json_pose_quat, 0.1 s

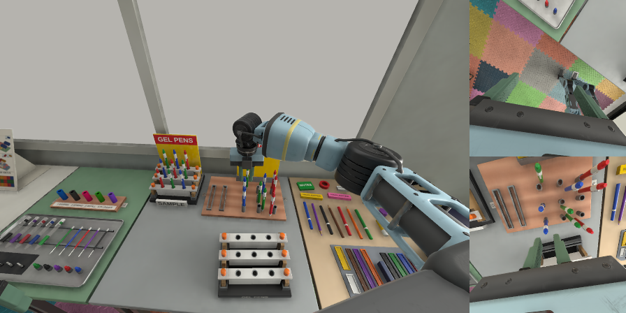R 578 -199 195, 0 -2 -100, -30 -95 2, 24. L 327 382 236, 1 0 -100, 0 -100 0, 110. Base. Head -16 36. Camera 118 -24 649, 78 -22 -59, -27 -96 0
{"right": {"position": [0.578, -0.199, 0.195], "rotation": [0.009, 0.988, -0.154, 0.002], "gripper": 0.024}, "left": {"position": [0.327, 0.382, 0.236], "rotation": [0.002, -1.000, 0.000, -0.003], "gripper": 0.110}, "base": [0.000, 0.000, 0.000], "head": [-0.278, 0.630]}

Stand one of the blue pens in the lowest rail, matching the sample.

{"right": {"position": [0.577, -0.199, 0.175], "rotation": [0.010, 0.988, -0.155, 0.002]}, "left": {"position": [0.327, 0.382, 0.237]}, "head": [-0.279, 0.631]}
